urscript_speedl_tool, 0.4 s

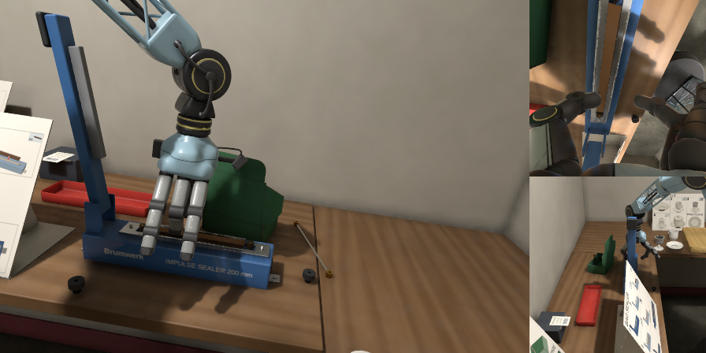R -122 322 573, -7 100 -4, 5 -3 -100, 50, tips 0 -38 160, 30 124 157, 0 36 163, -30 124 157. Camera 437, 4 34 94, 99 -12 0

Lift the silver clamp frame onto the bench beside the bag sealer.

speedl(in_tool([0.064, -0.054, 0.055, 0.05, 0.13, 0.32]), a=5)
rq_move(170)
set_thumb([0.000, 0.000, 0.000])
set_index([0.000, 0.000, 0.000])
set_middle([0.000, 0.000, 0.000])
set_ring([0.000, 0.000, 0.000])
